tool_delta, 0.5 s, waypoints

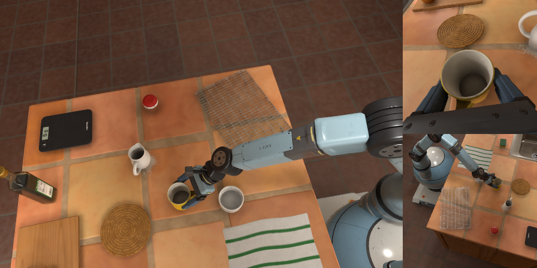R -129 1016 271, -72 64 -29, -37 0 93, 79. Camera 1090, -5 89 44, 100 6 0

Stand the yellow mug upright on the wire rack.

R477538407498501502490
